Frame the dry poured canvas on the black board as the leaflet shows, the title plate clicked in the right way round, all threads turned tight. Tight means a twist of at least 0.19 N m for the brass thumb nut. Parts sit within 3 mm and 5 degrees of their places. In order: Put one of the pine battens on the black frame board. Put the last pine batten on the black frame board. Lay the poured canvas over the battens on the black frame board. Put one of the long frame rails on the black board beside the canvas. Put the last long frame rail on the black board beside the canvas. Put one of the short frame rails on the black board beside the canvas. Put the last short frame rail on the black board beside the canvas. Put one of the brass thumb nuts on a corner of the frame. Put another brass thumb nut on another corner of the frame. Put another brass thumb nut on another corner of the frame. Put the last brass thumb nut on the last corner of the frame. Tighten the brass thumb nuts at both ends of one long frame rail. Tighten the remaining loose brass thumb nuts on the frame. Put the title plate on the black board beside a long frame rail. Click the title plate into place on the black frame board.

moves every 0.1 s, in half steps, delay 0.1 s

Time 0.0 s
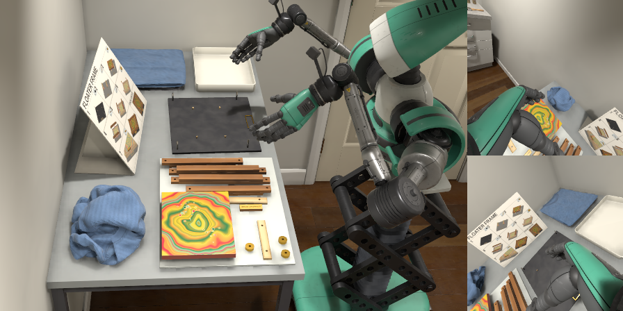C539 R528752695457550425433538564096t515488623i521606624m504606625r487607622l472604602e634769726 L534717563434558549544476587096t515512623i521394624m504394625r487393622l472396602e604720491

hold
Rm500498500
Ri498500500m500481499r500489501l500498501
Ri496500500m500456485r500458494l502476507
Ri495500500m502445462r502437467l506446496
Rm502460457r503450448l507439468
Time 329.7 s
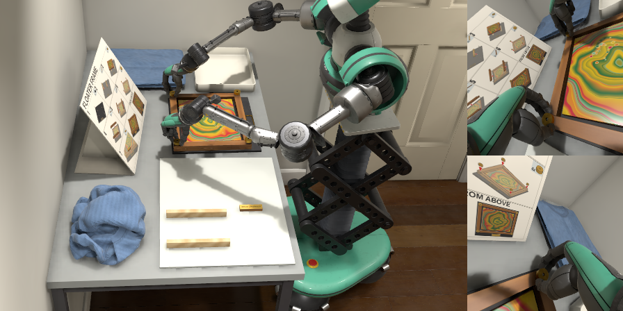C539 R465810724500600499427501568017t516531625i524562625m506564625r490541557l478541552e543750769 L474811651500600498568499427017t516470624i524439625m506437625r490460559l479461553e562759593

R502498502502558500500t500505499i500498500m500498500 L502498500502558500500t500496499i500502499m500502499r500500501l500500501
R502498502500524498500t500499500i500501500m500501500r500499500l500499501 L502498500500526498500t499500500i500499500m500499500
R502500502500506500500m500501500 Lt500501500i500498500m500498500r500501501
Rt500499500i500502500m500502500 Lt500502500i500498500m500498500
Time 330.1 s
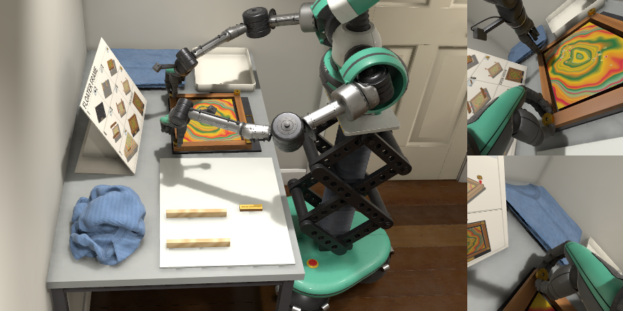C539 R465810725500600499462501592019t516530625i524562626m507565626r490541557l478541552e539751757 L474811651500600499531499405019t517471624i525438625m506436625r490460559l479461553e557757601

Rt500499500i500503500m500503500 Lt500502500i500498500m500498500
Rt500495500i500506500m500505500r500500501 Lt500504500i500495500m500495500r500500501l500500501
Rt499494499i499506500r500499503l501500502 Lt499503500i499495500r500500504l500500503
Rt499496499m500502500r500501505l501498503 Lt499503500m500497500
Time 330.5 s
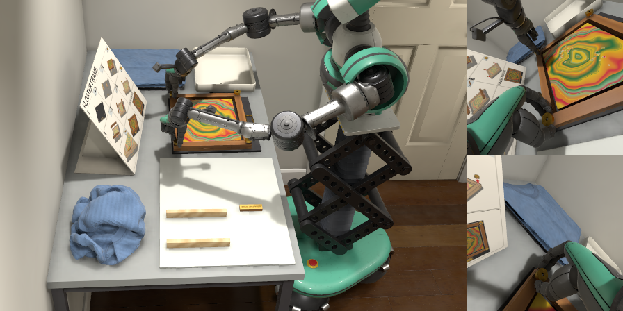C539 R465810725500600499462500593025t516527625i524566626m507568625r490540557l478540553e539751757 L474811651500600499530499405025t516473624i524434625m506433625r490461559l478461554e557757601

Ri500501500r500500504l501499505 Ll500500503
R500498500500496500500t500501500r500499503 L500500500500496500500t499501500i500499500r500500502
R500498500500466500500t500501500r500500502l500500503 L500500500500464500500r500500502l500500502
R500496500500430500500r500500502e522486566 L500500500500428500500e530506443
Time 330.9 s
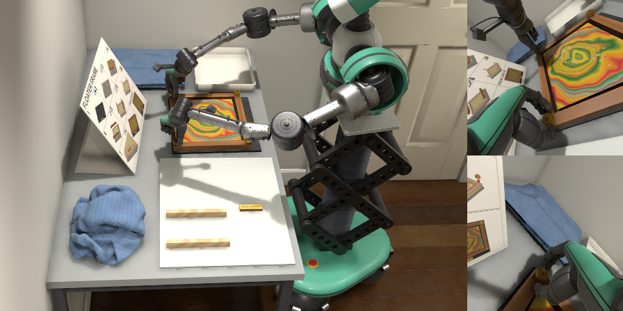C539 R465810725500600499461500592032t515523624i524570626m507570625r491540562l479539557e539751757 L474811651500600499532499405031t516476624i524431625m506430625r490461563l478461557e557757601

R502496500500412500500r500500502l500500502 L502498502500414500500r500499502l501500502e533510449
R502496500498410500500 L503496504500412502500e528518472
R502500500498410500500r500500502 L500500502500410502500
R502500500498408500500 L498498502502408500500
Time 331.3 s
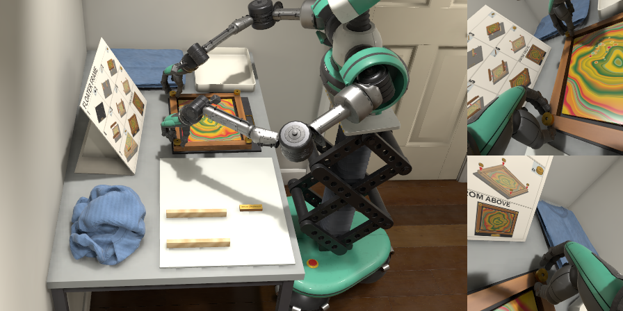C539 R465810724500600500416500555031t515524624i524570626m507570625r491540565l479539560e544748772 L474811651500600498579499438031t515476624i524430625m506430625r490460566l479461560e563760592

R502502502500408500500 L498500500502406500500
R500498502498408500500e528482542 L498500500500406500500
R500498500498412500500 L500500500498410500500
R500498502498418500500e508484515 L500500500498416498500
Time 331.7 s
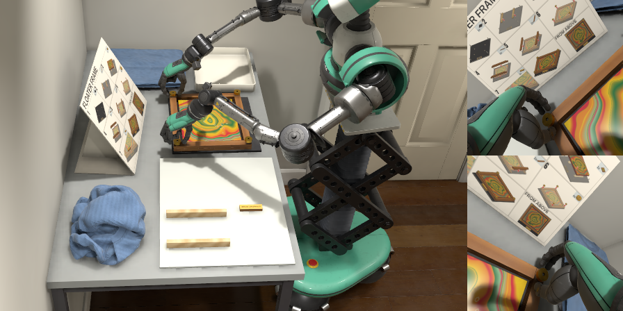C539 R465810724501600500400501498031t515524624i524570626m507570625r491540566l479539560e552745783 L474811651500600500600500494031t515476624i524430625m506430625r490460566l479461560e563763596

R500500502498422500500 L500500500500422498500
R498498502498426502500 L500500500500424498500e473490567
R498498500498426500500t500502500i500497500m500497500 L502502500498424498500t500498500i500502500m500503500
R498498500500420500500t500504500i500494500m500494500 L500500500498420498500t500496500i500504500m500505500
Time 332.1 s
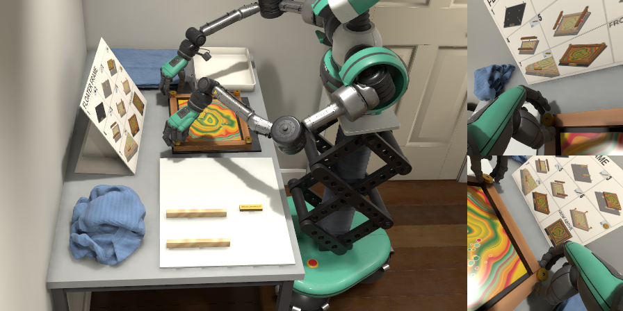C539 R465810724501600500424501435031t515524624i524570626m507570625r491540566l479539560e552743784 L474811651499600500581500558031t515476624i524430625m506430625r490460566l479461560e558764608

R500500500498416500500t500504500i500494500 L500502500500416498500t500496500i500504500m500505500
R500498498498442500500t500504500i500494500m500494500 L502500502500442498500t500496500i500504500m500505500
R502500498498482502500t500504500i500494500m500494500 L502500502500482498500t500501500i500504500m500505500
R502498500500528502500t500499500i500494500m500499500 L504498499500528498500i500504500m500501500e503504465
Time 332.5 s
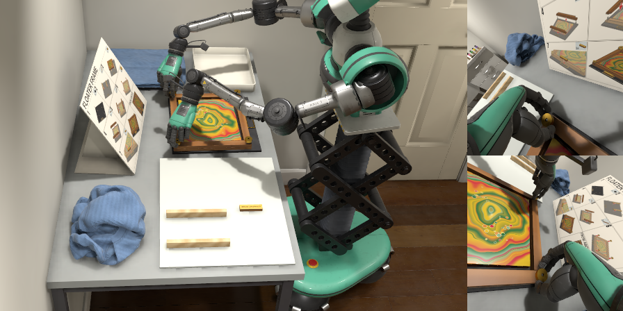C539 R465810725501600499464500407022t515527624i524564626m507565626r491540566l479539560e547747776 L473811651499600500542501591023t515473624i524434625m506435625r490460566l479461560e554761625

R502498502502566500500t500505499i499498499m499498499r499501499l500500499 L504498499500564500500i500505500
R500500502502580500500t501511497i499497498m499495497r500500498l500500497e524472543 L502500500500578500500i500505500
R500500502500578500500t501514496i498494497m499492496r500500497l501500497 L502500502500576500500t500498500i500501500m500502499
R500498502498574500500r500500497 L502500502500574500500t500493499i499503499m500504499r500500499l500500499
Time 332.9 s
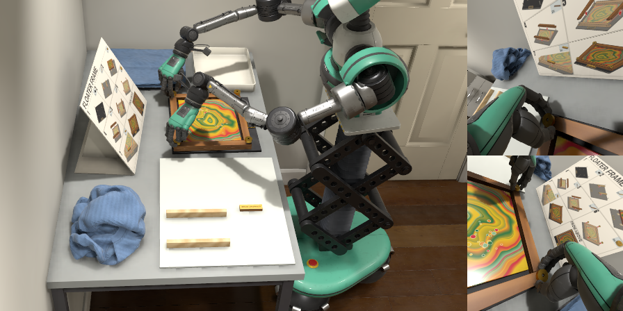C539 R465810724501600500435501424019t515529624i524561626m506564626r490540565l478539559e551744783 L474811651500600499570501571022t515474624i524438626m506436626r490460566l479461560e556763613

R500498500500574500500m500492497r500500497l501501497 L502500502500574500500t501488497i499506497m500507497r500500497l500500497e520494432
R500498500500576500500i499493498r500500497 L502498502502574500500t501488497
R500498500500582500500t500511497r500500497l500500498 L502498502502580500500i499507498r500500497l501500497
R500498500500588500500r500500497l500500498 L502498502502586500500i498506498r500500497l501499498
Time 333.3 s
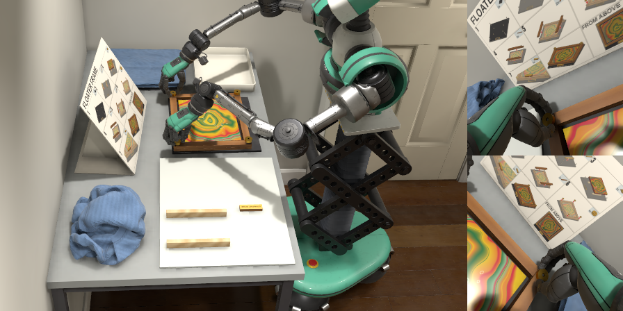C539 R465810724501600500404501471018t515530624i524561625m506564625r490540561l479540555e552742785 L474811651500600499597500523018t516471624i524438625m506438625r491460564l479461557e561763599

R500498502500592502500 L502498502502590500500i498507498m499507498l501499498
R500498502500592500500r500501497l500501498 L502498502502590500500t500489497r499500497l500500498
R500498502502592500500 L502498500502590502500l500500498
R500498502502592500500t501508498i499496499m500494498l500501498 L502498500500590500500m500507497r500499497l500500498
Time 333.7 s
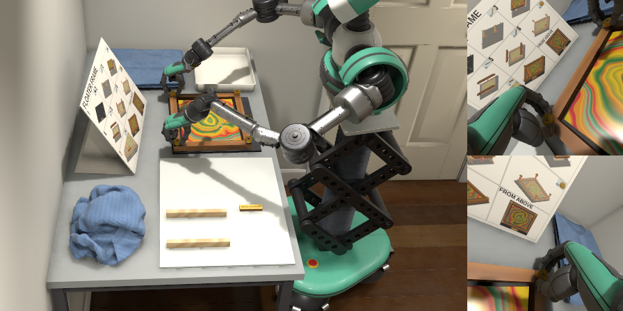C539 R465810724500600499407501537017t515530624i524560625m506564626r491540558l479540553e547745777 L474811651501600499591499458017t515471624i524438625m506438625r490460560l479460555e564760591

R500498500502592500500t501507498r499501499e462510421 L502498500500590500500
R502498500500590498500t500507498i499497499m500495498 L502498498502588500500t500491497i499506498m500506497l500500498
R502498500500562500500t500503499i500499499m500498499r500501500 L502496500502562500500t500496499i500503499m500502499r499500500l500499500
R502498500502524500500t500501500i500501500m500501500r501499501l500500501 Lt500501500i500499500m500499500r499501501l500500501
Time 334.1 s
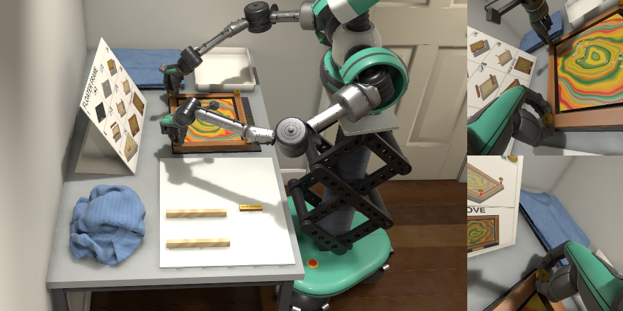C539 R464810725500600499452501587018t515529624i524560625m507564626r490541557l478541551e539748761 L474811651500600499545499411017t515471624i524438625m505438625r491459558l479460553e559758597

R504496499502476500500t500499500 L502498500498476500500r500501501e509496480
R504496499500432500500t501498500i500502500m500501500 L502498500498434500500t500501500i500498500m500498500
R502498502500412500500t500497500i500502500m500502500 L502498500500416500500t500502500i500498500m500498500
R502500502500410500500t500496500i500505500m500505500e534484578 L502500502502412500500t500504500i499496500m500495500r500500501e526520472
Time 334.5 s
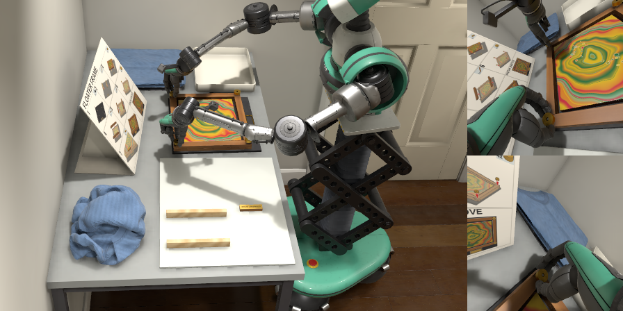C539 R464810724500600500441500581021t515528624i524562625m507565626r491540557l478541552e540748763 L474811651500600498556498417021t515472624i524436626m505436625r490460559l478460553e560758595

R502500500498410500500t500496500i499507500r499500503l500500502 L500500502500410500500i500495500m500495500r500500503l500500502
R502500500498408500500t500498501r499499504l500500503 L498498502500408500500i500496500m501496500r500500504
R502500500498406500500r499500507l500499504 L498498500500408500500r500500504
R502498500498406500500r500501504l500500503e531482544 L500500500500408500500r500499503l500500502
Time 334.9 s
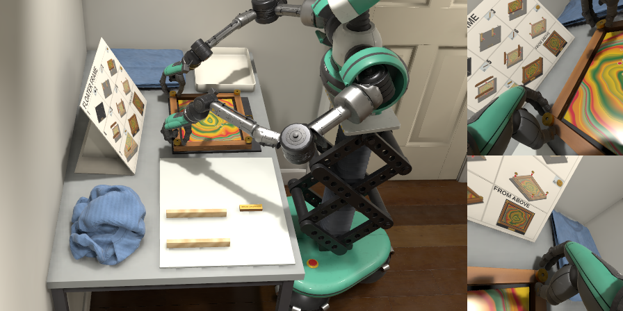C539 R465810724501600500406501534031t515524624i524568625m507570626r490540559l478541553e548745778 L474811651501600499592499461029t515476624i524431626m505431625r490460561l478460555e564761592

R502498500498412500500r500501503l501498503 L500500500498414500500r500500502
R500498502498420502500r500500502l501499503e511484517 L500498500498420500500r500500502l500500502
R498498502498424502500 L500500500498424498500l500500502
R498498502498426500500 L500500502500428498500l501501503
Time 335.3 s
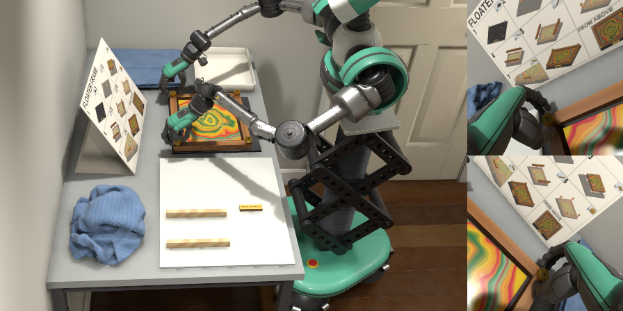C539 R465810724501600500408501462032t515523625i524570625m507570626r490540565l479539558e552742785 L474811651499600500595501532031t515476624i524430626m506430625r490460565l478460557e561764601

R498500500498428500500t500503499i500499500m500498499l500500501 L500500502500428498500t500501501i500501500r500500501l501501502e475490566
R498500500498424500500t500507499i500495500m500494499 L500500500498424498500t500496501i500505500m500505500
R500498500500418500500 L500500500498418498500t500496500
R502498500498434502500i500495500m500495500 L502500500500434498500t500494500i500506500m500505500
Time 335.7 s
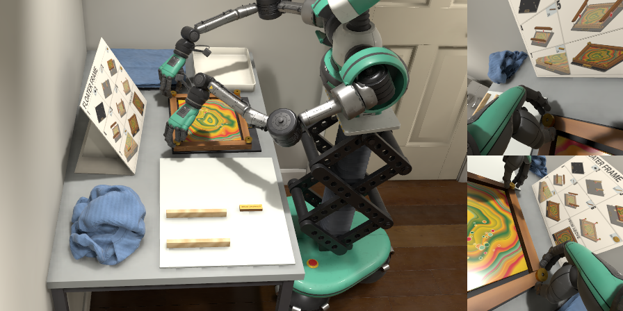C539 R465810725501600500442501419027t515526624i524569625m507568625r490540566l479539559e550744782 L474811651499600500564501577029t515476625i524432626m506431625r490460566l479461560e556763616

R502498498498468502500t500499500i500495500m500496500 Lt500495500i500506500m500505500
R500498498500514500500i500495500m500501500 L502500500498514500500t500495500i500506500m500505500
R500498500502556500500i500494500e522480537 L502498500500556500500t500501500i500506500m500500499
R502500502502576500500t501504499i500499499m500498499 L504500499500576500500t500494498i499502499m500503498
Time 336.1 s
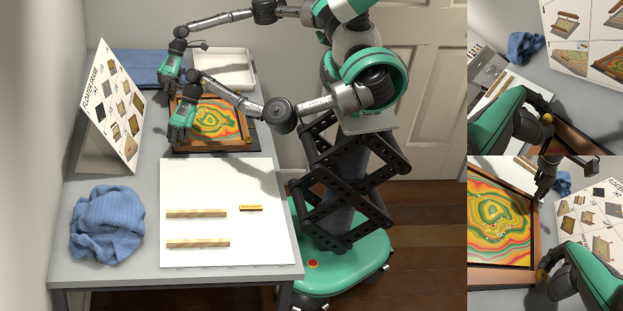C539 R465810724501600499463499407021t515527624i524563626m507564625r490540566l479539560e547747777 L473811651499600499544501590019t515471625i524439626m506436626r490460566l479461560e554761624

R502498502500578500500t501509498i499497498m500495499r500500498l500500498 L504500499500578500500t500488497i499504498m500505498r500500498l500500498e520506416
R500500500498576500500t501513497i498494497m499493498r500500497 L502500502500574500500t500483495i498506497m499507498r500500497
R500500498500576500500t501513497i498492498m499492498r500500497l501500497e512506510 L502498500500574500500i499508497l501500497
R500498500500578500500i499493498r500500497 L502498500500578500500t499485496r500500497
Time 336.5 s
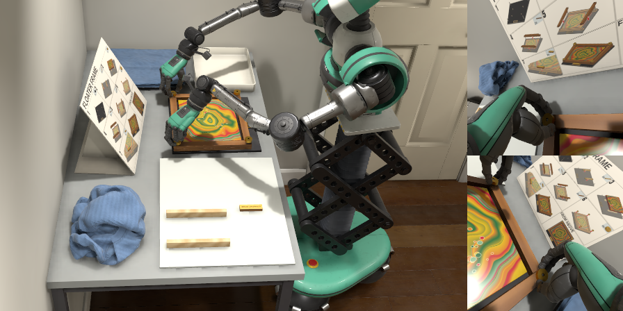C539 R465810724501600500419501442019t515530624i524562625m506564625r490540564l478539558e552741785 L474811652500600499585501553017t517470625i524439626m506437625r490460564l479461558e558763607

R500498502500582500500m500492497r500500497l501501498 L502498498502582500500r500500497l501499497
R500498500500588500500r500500497l501501498 L502498498502588500500
R498498500502592500500r500500497l500500498 L502498498500590500500r500500497l500500498e514480456
R498498500502594500500l500500498 L500498498500590500500t498486496l500500498
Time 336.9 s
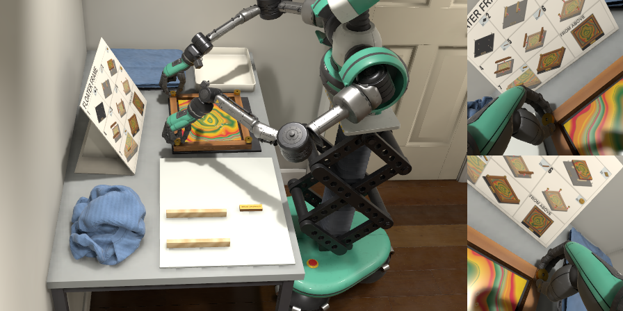C539 R465810724501600499400501499018t514530624i524562625m506564625r490540561l479540555e551744783 L474811652500600499600500494017t516470625i524439625m506437625r491460561l479460555e563763595

R500498502502592500500r500501497l500500498 L500498498502592500500r499500497l500500498
R500498502502592500500 L499498496502592500500
R500500502502592500500l500501498 L499498496502590500500r500499498l500499498
R500500500500592500500t501508498i499497499m500495498e464504416 L499498496502590500500t499487496i498507498r500499499
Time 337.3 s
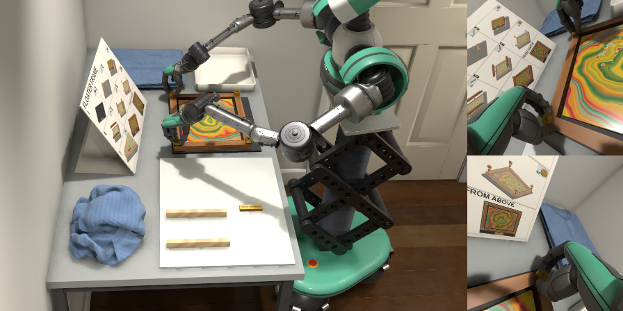C539 R465810724500600499417501556018t515530624i524561625m506563625r490540558l479540553e543748770 L474811651501600498579498439017t516470625i524439625m506437625r490460558l479460553e562759592

R502498500502568500500t500504499i500499500m500498499l500500499 L500498498502568502500t499494498i499503499m500503499l501500500
R502498500502532500500t500501500i500501500m500501500l500499501 L498498498502534502500t500501500i500501500m500501500r500501501l500501501
R502498500500510500500t500499500r500500501 L498498500502512500500i500499500m500499500
Rt500498500i500501500m500501500 Lt499501500i500498500m500498500
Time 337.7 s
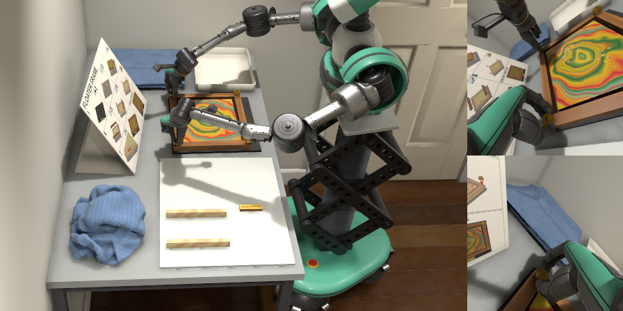C539 R464810724500600499460500592019t515529624i524562625m507564625r490541557l478541551e538749757 L474811651500600499536499407018t516471625i524438625m506437625r490460557l479460552e558757600

Rt500498500i500502500m500502500 L500498500t499502500i500498500m500497500
R500500500t500497500i500503500m500503500 Lt499503500i500497500m500496500
Rt500497500i500506500m500504500r500500502l501500502 Lt499505500i500494500m500495500r500500502l500500503
Rr500499504 Lt499504500r500499505
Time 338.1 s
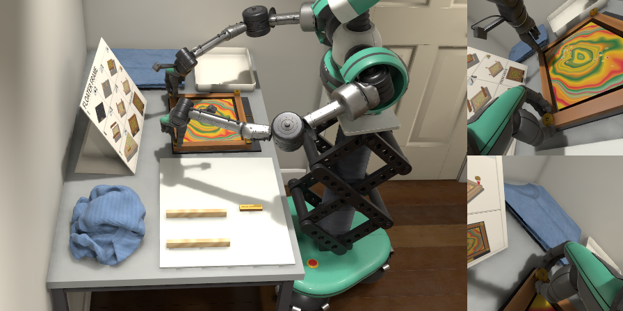C539 R464810724500600499462501593024t514527624i524565625m507567625r490541558l478540553e538749757 L474811651500600499533499406024t516473625i524436626m506434625r490461558l478460552e557757600

Rl501499505 Lt499502500
Rr500498503l500499504 Lm501500500r500500503l500500502
R500500500500476500500t501499500r500500502l500500504 L500500498498476500500r500500502
R500500500500438500500r500500502l500500502 L500500500498438500500r500500502l500500502
